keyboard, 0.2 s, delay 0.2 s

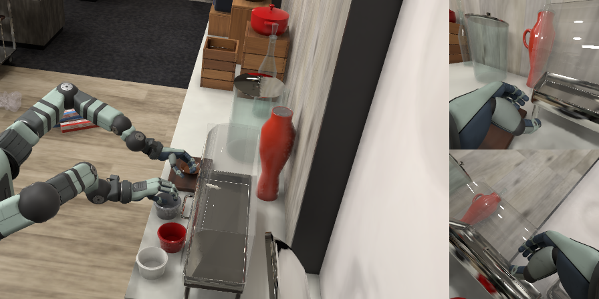R -61 957 1137, 72 66 20, 67 -74 4, 28, tips 13 19 105, 18 60 105, 3 60 105, -10 60 102. L -16 1047 1382, 60 55 -57, -71 6 -70, 38, tips 13 -13 104, 18 -64 105, 4 -65 105, -10 -65 102. Camera 1155, 6 56 82, 99 -10 0

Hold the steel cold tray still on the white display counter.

R> d3 f8 w7 e2 l2 x1 L> d12 f12 w7 k2 q2 l1
